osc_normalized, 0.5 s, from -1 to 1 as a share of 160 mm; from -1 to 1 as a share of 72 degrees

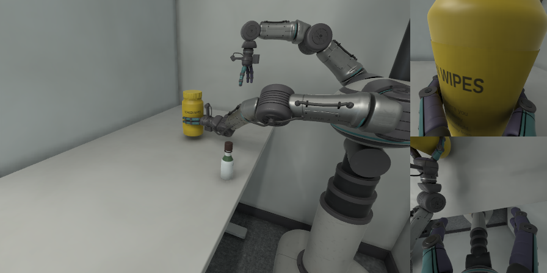R 408 -70 227, 0 -1 -100, -10 -100 1, 83, tips 0 -48 96, 8 48 97, -8 47 96. L 582 31 87, 96 -26 -5, -26 -97 0, 76, tips 0 46 96, 8 -41 97, -8 -41 97. Camera 206 709 336, 39 -83 -39, -90 -43 2

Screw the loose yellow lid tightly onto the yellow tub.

[0.000, 0.000, 0.000, 0.000, 0.000, 0.000, -1.00, 0.000, 0.000, 0.000, 0.000, 0.000, 0.000, 0.000, 0.000, 0.000, 0.039, 0.026, -0.110, 0.005, 0.006, 0.006, -0.46, 0.000, 0.110, 0.008, 0.000, -0.100, 0.014, 0.000, -0.111, 0.023]
